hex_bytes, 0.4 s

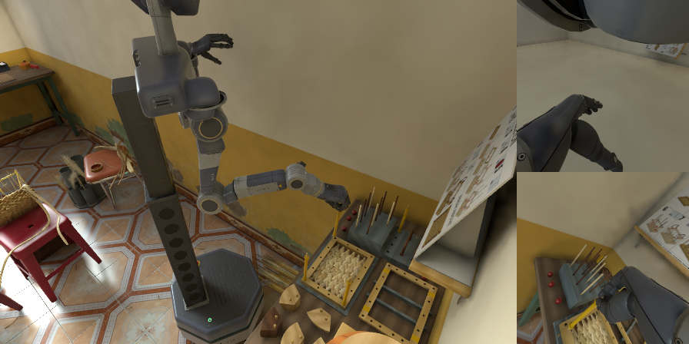R 256 782 773, 26 97 1, 96 -26 5, 0, tips 17 45 121, 16 61 127, 5 51 122, -10 40 66, -21 39 60. L -164 379 1324, 85 45 29, -53 73 42, 96, tips 15 12 123, 21 -106 124, 4 -106 125, -13 -107 122, -28 -104 102. Base. Camera 980, -3 62 79, 100 5 0

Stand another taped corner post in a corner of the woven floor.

8057F880E800800800FFD8008008008008008008008008008008008008008008008007FD806800800800000800800800800800800800800800800800800800800800800800800
